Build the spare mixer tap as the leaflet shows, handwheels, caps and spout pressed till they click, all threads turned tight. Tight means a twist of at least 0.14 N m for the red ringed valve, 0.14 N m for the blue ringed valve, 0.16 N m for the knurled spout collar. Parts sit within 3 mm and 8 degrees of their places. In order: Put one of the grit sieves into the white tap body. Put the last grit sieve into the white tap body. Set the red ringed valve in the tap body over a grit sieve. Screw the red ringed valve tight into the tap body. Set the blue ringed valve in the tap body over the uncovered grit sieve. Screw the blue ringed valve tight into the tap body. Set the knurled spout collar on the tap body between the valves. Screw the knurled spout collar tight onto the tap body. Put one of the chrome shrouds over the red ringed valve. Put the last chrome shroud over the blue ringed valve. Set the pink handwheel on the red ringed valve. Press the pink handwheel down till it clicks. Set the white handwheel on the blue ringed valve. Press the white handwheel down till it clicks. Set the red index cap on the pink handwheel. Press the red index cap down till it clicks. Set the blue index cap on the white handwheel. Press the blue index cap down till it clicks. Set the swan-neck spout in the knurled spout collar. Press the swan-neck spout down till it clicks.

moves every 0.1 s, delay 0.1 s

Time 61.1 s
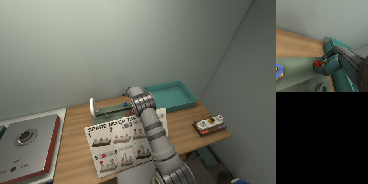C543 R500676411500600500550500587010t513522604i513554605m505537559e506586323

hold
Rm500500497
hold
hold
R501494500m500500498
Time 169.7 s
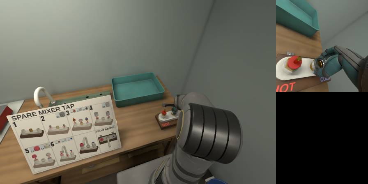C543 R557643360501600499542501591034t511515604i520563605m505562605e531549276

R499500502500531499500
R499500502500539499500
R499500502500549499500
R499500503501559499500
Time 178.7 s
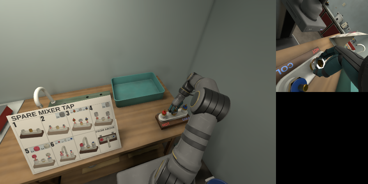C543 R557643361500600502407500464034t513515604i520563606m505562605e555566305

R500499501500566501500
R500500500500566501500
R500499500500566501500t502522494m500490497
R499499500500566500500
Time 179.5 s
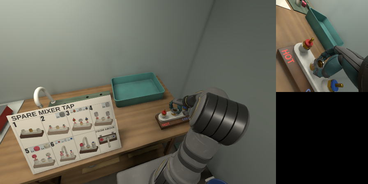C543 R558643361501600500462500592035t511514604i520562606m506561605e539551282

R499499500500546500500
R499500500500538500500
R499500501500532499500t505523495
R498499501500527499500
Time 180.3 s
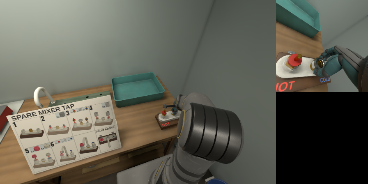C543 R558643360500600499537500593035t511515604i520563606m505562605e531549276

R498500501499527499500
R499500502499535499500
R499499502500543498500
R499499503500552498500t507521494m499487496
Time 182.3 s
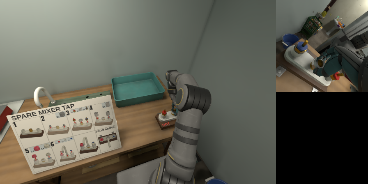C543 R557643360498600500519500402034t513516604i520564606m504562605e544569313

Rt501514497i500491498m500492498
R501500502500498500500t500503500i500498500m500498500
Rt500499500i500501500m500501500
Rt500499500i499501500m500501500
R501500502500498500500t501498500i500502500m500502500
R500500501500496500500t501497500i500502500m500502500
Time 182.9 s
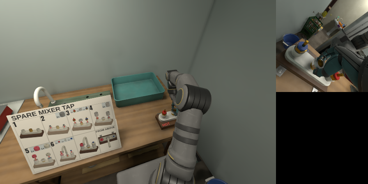C543 R557643360498600500521500402039t513514605i520566606m504565606e544569313

R500499501500488500500t500493500i500506500m500506500
R500499501500477500500t499493500i500507500m501509499
R500499500500463500500i500504500m501506499
R500500500500450500500m501502500
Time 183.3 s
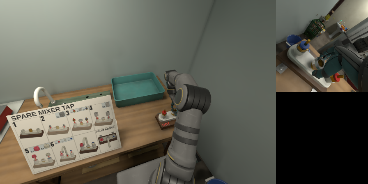C543 R558643361498600500536501407052t513508605i520573606m505572605e543566311

R500499500500441499500
R500499500500436499500i500499500m500499500e489474467
R500499500500434499500
R500499500500434500500
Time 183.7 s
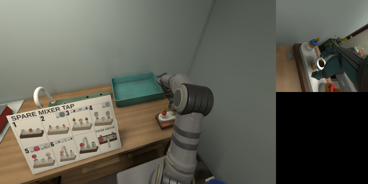C543 R558643361499600499587500450053t513506605i520572606m505572605e539558301

R499499500500434500500
R499499500500434500500
R499500500500434499500
R499500500500435499500
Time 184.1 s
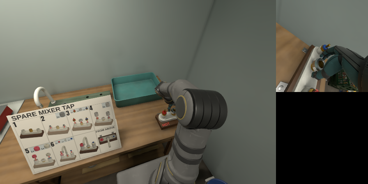C543 R558643361500600499597500525053t513506605i520572606m505572605e534551286

R499500500500443500500
R499499500500453500500
R499499501500460501500
R500499501500466500500
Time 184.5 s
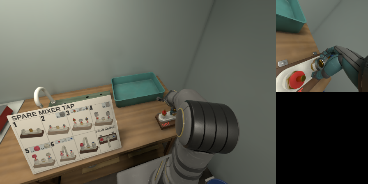C543 R557643360501600498563501578053t513506605i520572606m505572605e531549277

R501499502501472500500
R502500501501476499500
R501500501500478500500
R501500501500479500500
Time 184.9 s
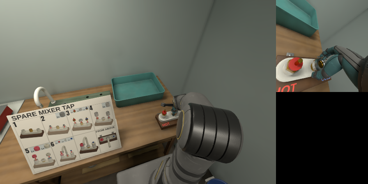C543 R557643360501600499534500594053t513506605i520572606m505572605e532549276

R500500501500478500500
R499500501500472500500
R499499501501465500500
R500498502501457500500
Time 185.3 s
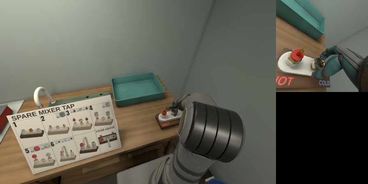C543 R558643360501600498507501600053t513506605i520572606m505572605e534549277

R500498502501448500500
R500499502501440500500
R500500501501435500500
R501500500500434500500
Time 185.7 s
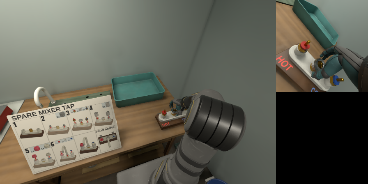C543 R557643361502600500449501586053t513506605i520572606m505572605e541552286

R501500500500434500500
R500500500500434501500e530525536
R500500500499433501500
R500500499499434500500
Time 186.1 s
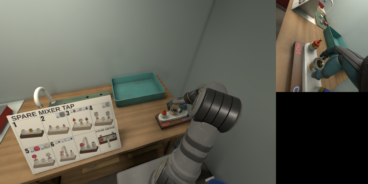C543 R557643361500600502401500516053t513506605i520572606m505572605e551560298

R501500500499434500500
R500500500500435500500
R500500501500436500500
R500499500500441500500
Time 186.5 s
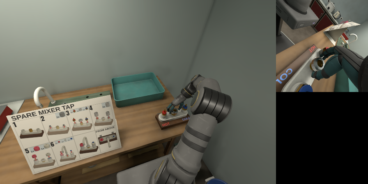C543 R558643360499600502413500451053t513506605i520572606m505572605e553568308

R500499500499450500500
R500499500499463500500
R500500500499478500500
hold
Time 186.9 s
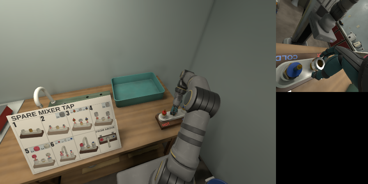C543 R558643360498600500452500412053t513506605i520572606m505572605e551571313

hold
hold
Rt500501500i500501500m500499500
R500500500501501500500t500506500i500495500m500493500
R500500500501502500500t500512500i500490500m500488500
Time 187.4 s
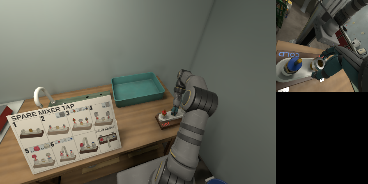C543 R558643360498600500456500410051t513508605i520572606m505570605e551571313

Rt500511500i500489500m500488500
R499499501500502500500t500509500m500495500
R500499501500502500500t500502499i500498499m500498499
R500500501500502500500t501510498i499494499m500494498
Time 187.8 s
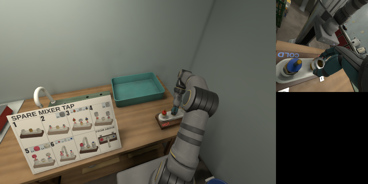C543 R558643360498600501454500411037t513515605i520565606m505564606e551571313

R500500501500503500500t501518496i499490498m500489497
R500499501500511500500t502520495i499488498m500488496
R500499501500522500500t501513497i499492498m500492497
R500499500500537500500t501515497i499491498m500491497
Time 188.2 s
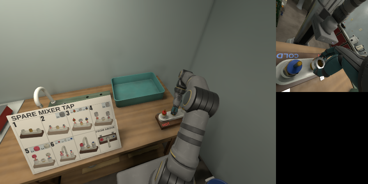C543 R558643360499600501445500417035t513516604i521564605m505563605e552571312

R500499500500550500500t501517496i498490498m500490497
R500499500500559500500t502520495i498489498m500489497
R500499501500564500500t502517496i498491498m500491497
R499499501500566500500t501513498i499493499m500493498
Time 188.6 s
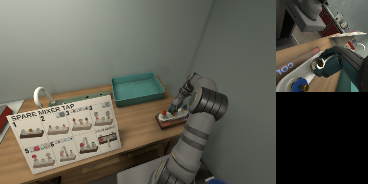C543 R557643360500600502406501465035t513516604i520563605m506563605e554566305

R499499501500567501500
R499499500500567501500
R499499501500566501500t501515497
R500499501500566500500t501517496
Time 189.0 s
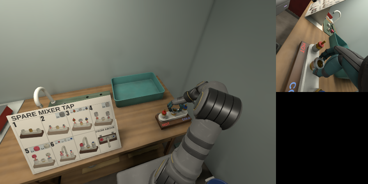C543 R557643361501600501409500541035t513514605i520562605m506562605e549557294

R499499501500566500500t502519496i499493499m499493498
R499499501500566500500t502521495i499492499m499492498
R499499501500565500500t502522494i499491498m499491497
R499499501501555500500
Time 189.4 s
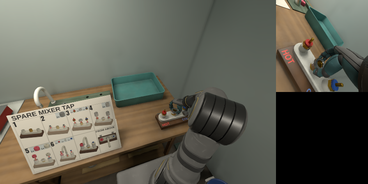C543 R558643361501600500463501593035t512514604i520562605m505562605e538551282

R499499501501545500500t503522495
R499500501500536500500
R499499501500532500500
R499499502500527499500
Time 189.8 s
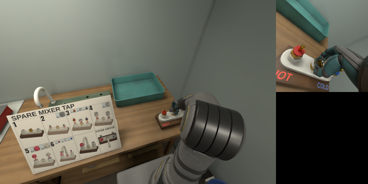C543 R558643360501600499511501599034t512515604i521563605m504562605e533549276

R499499502500523499500
R498499502500521500500
R499499502500521500500
R499499502500522500500
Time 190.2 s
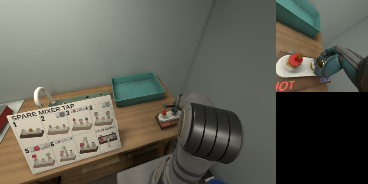C543 R557643360501600499537501593034t511516604i520563605m504563605e531549276

R499499502500528500500
R499499502500536499500
R500499502500544499500t506520495i498490498m501489497
R500499503501553499500
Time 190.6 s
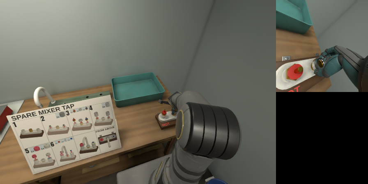C543 R557643360500600498568501573034t511516604i520563605m505563605e531549278

R500499503501560499500
R500499503500565499500
R500499503499567499500e516517549
R499499502499567499500
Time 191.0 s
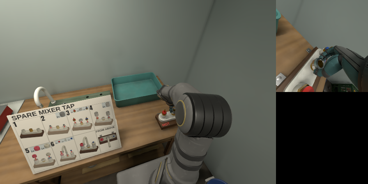C543 R558643360499600499599501511035t512515604i520563605m505563605e535553290

R499499502499567499500
R499499502499567500500
R500499502499567500500e514529540
R500500502499565500500
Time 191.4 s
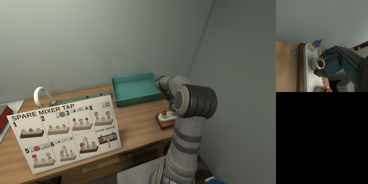C543 R558643360499600500579501438035t512516604i520563605m505563605e539561305

R500500502499561500500
R500499502499551500500
R500499502499538501500
R500499502500523501500
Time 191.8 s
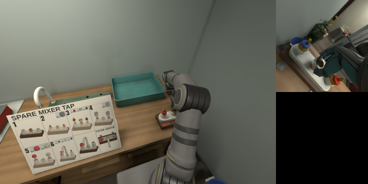C543 R558643360499600500528500404035t513516604i520564605m505563605e543568313

hold
hold
hold
R500500501500500500500
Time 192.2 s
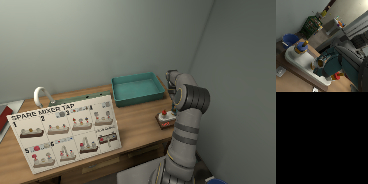C543 R558643360499600500519500402035t513516604i520564605m505563605e544568313

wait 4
R500500501500500500500
hold
hold
hold
R501499501499499501500t502512498i499493499m500493498
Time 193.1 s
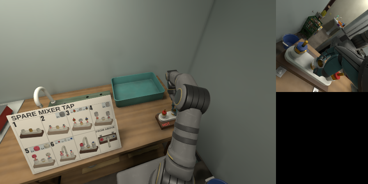C543 R557643360500600501518501402035t514516604i520564605m505563605e544568313

R501499502499498501500t500502500i500499500m500499500
Rt500499500i500501500m500501500
R500499501500498501500t500499500i500501500m500501500
R500499501500498501500t500498500i500502500m500501500
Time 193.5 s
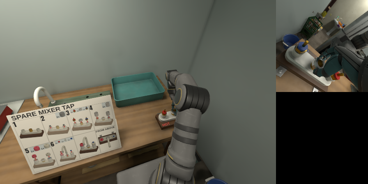C543 R558643361499600500520500402038t513515604i520566605m505565605e544568313

R500499501500496501500t500497500i500502500m500502500
R500500501499488500500t500492500i500507500m500507500
R500500500499476500500m501508499
R500500500500460500500i500504500m501505500
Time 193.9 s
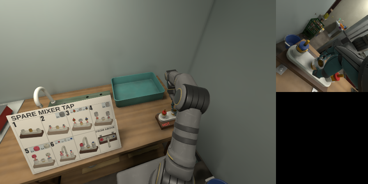C543 R558643361499600500532500405050t513508604i520572605m505571605e543567312

R500499500500447500500m500501500
R500499500500437500500i500499500
R499499500500432500500e490473464
R500499500500431500500
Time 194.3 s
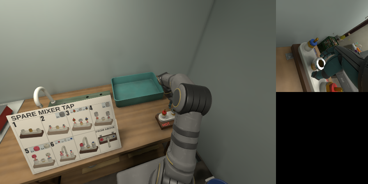C543 R558643361499600499584500445053t513506604i520572605m505573605e538560304

R499499500500430500500
R499499500500430499500
R499500500500430499500
R499500500500431500500
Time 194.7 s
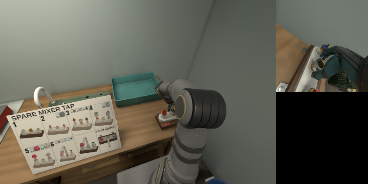C543 R558643361500600499594500533053t513506604i520572605m505573605e535552288

R499500500500433500500
R499500500500444500500
R500500500501457500500
R500499501501467500500
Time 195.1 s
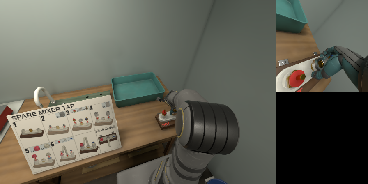C543 R557643360501600498561501580053t513506604i520572605m505573605e531549277

R500499501500472500500
R500499501500475500500
R501500501500478500500
R502500501500478500500
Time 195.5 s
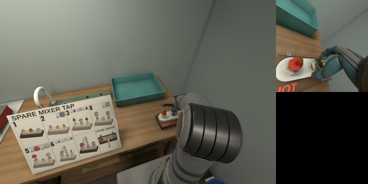C543 R557643360501600499534501594053t513506604i520572605m505573605e531549276

R501500501500477500500
R500500502500475500500
R499499502501471500500
R499499502501459500500
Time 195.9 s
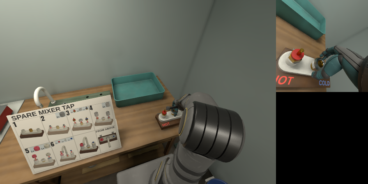C543 R558643360501600499507501600053t513506604i520572605m505573605e533549277

R500499502501445500500
R500499502501435500500
R501499501501431500500
R501500500501430500500
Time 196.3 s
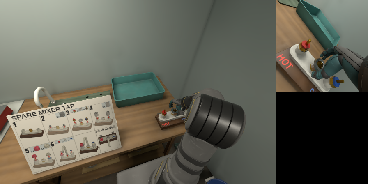C543 R557643361502600500443501582053t513506604i520572605m505573605e541552286

R501500499500430501500
R500500499500431501500
R500500499499435501500
R500500500500445500500
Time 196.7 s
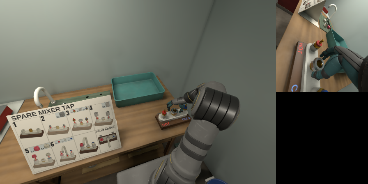C543 R557643361500600502401500516053t513506604i520572605m505573605e550560298

R500500500500457500500
R500500500500473500500
hold
hold
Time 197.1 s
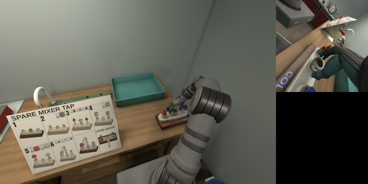C543 R558643360499600502403500477053t513506604i520572605m505573605e552564304

hold
hold
R499500501500501500500t500506500i500495500m500494500
Rt500512500i500489500m500489500
R500500500500502500500t500512500i500488500m500488500
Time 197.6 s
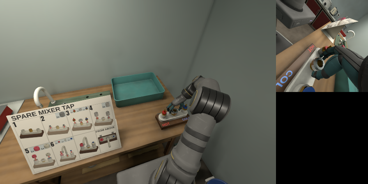C543 R557643361500600502403500477043t513511604i520567605m505567605e552565304

R500500500t500502500i500499500m500499500
R500500500500502500500t500508499i499498499m500499499
R500500500500502500500t501516497i499494499m500496498
Rt502521495i499491498m500492497
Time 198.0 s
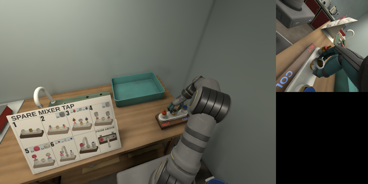C543 R558643361500600502402500479036t513515604i520564605m505564605e552564304

R499499500500503500500
R499499500500512500500t502522495i499488498m500490498
R499499500500524500500m500490498
R499499500500540500500
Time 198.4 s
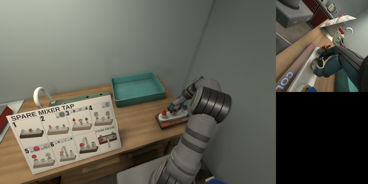C543 R558643360500600502400500490035t512515604i521563605m505562605e551563302

R499499500500554500500t502516497i499492499m500494499
R499499501500563500500
R499499501500568500500t503517496m500494498
R499500501500570501500t503520495i498491498m500493497
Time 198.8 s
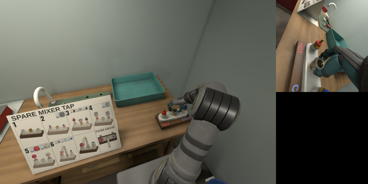C543 R557643361501600501416500554035t512514605i521562605m505562605e546555292

R499500500500570501500t503523494m500492497
R499499500500566500500t503524494i498491498
R499499500500561500500t504524494i499491498
R499499501500552500500
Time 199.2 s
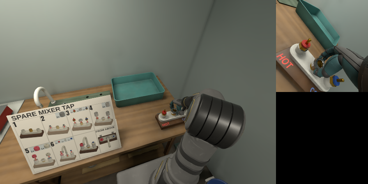C543 R558643360501600499478501598035t511515604i520562605m505562604e536550280

R499499501501540500500
R498499501501530499500
R498499501500524499500
R498499502500521500500
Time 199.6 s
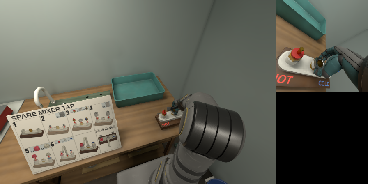C543 R558643360501600499520501598035t511516604i520563605m505563605e532549276

R498499502500520500500
R498499502500520500500t506522495i498489498m499490498
R498500502500523500500
R499499502500527499500
